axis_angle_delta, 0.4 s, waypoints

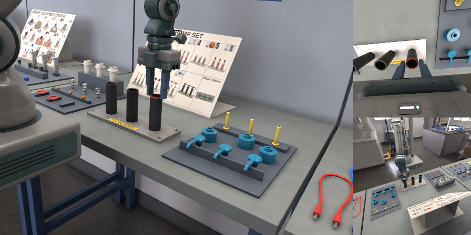R 412 -142 114, 0 0 -100, -2 -100 0, 37. Base. Camera -199 -610 339, 78 51 -36, 57 -82 8

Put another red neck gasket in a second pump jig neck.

position: 0.0 0.1 1.7; gripper: 4.3
base: 0.0 0.0 0.0
